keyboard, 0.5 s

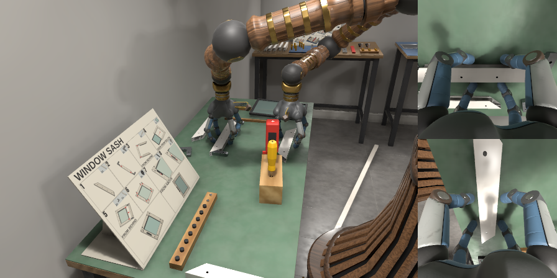R 299 635 1183, 0 100 0, -39 0 92, 84, tips 0 -52 179, 52 0 179, 1 52 179, -52 0 179. L 30 635 1242, 0 100 0, 46 0 -89, 84, tips 0 52 179, 52 0 179, 0 -52 179, -51 0 178. Base. Camera 653, -3 46 89, 100 6 0

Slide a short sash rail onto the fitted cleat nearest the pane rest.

R> a1 x15 thumb 0 8 0 index -9 0 0 middle 0 -8 0 ring 9 0 0 L> x15 thumb 0 -8 0 index -7 0 0 middle 0 7 0 ring 7 0 -1
